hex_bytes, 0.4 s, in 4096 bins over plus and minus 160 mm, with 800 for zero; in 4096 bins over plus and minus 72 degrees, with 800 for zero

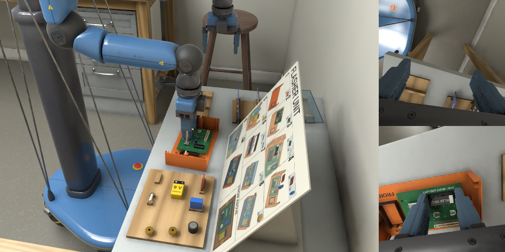R -1 664 827, 1 100 0, 25 0 97, 41. L 105 575 1155, 0 100 0, 100 0 -5, 94. Base. Camera 695, 0 62 79, 100 0 0

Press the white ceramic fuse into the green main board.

803800770800800800913800800800800800800002800800800
